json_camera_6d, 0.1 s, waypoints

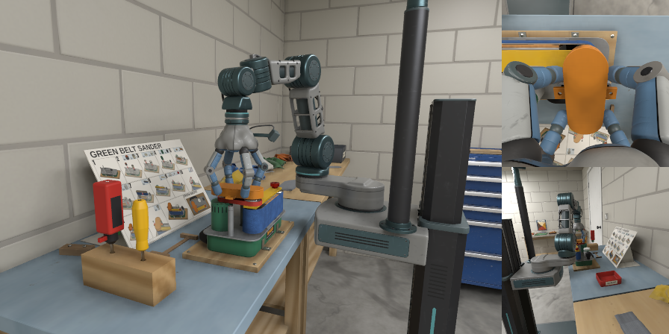R -36 51 834, -1 99 16, -91 6 -40, 80, tips 0 -49 157, 50 0 157, 0 50 157, -50 0 157. Base. Camera 370, 1 -99 -17
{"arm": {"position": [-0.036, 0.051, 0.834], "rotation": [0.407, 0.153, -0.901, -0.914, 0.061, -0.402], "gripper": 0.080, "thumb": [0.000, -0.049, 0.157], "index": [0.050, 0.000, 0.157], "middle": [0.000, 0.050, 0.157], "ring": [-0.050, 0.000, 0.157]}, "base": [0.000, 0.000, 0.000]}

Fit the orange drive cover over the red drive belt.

{"arm": {"position": [-0.036, 0.054, 0.835], "rotation": [0.415, 0.150, -0.897, -0.910, 0.059, -0.411], "gripper": 0.065, "thumb": [0.000, -0.042, 0.155], "index": [0.037, 0.000, 0.154], "middle": [0.000, 0.037, 0.155], "ring": [-0.037, 0.000, 0.154]}, "base": [0.000, 0.000, 0.000]}
